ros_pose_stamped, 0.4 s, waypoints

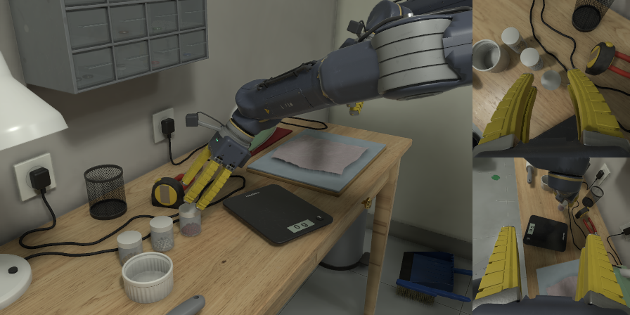R 502 -198 263, 67 42 -62, 61 -78 13, 110. L 793 -94 92, 61 8 -79, 12 -99 0, 59. Camera 720 745 537, -2 -92 -40, -100 3 -1
right_pose: {position: {x: 0.5019, y: -0.1985, z: 0.2633}, orientation: {x: -0.841, y: -0.319, z: -0.428, w: 0.087}}
right_gripper: {position: 0.1101}
left_pose: {position: {x: 0.7931, y: -0.0939, z: 0.0921}, orientation: {x: -0.945, y: -0.059, z: -0.322, w: 0.019}}
left_gripper: {position: 0.0591}

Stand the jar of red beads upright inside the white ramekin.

right_pose: {position: {x: 0.5018, y: -0.1982, z: 0.2634}, orientation: {x: -0.841, y: -0.319, z: -0.428, w: 0.087}}
left_pose: {position: {x: 0.8186, y: -0.0899, z: 0.0602}, orientation: {x: -0.943, y: -0.060, z: -0.326, w: 0.019}}
left_gripper: {position: 0.0393}
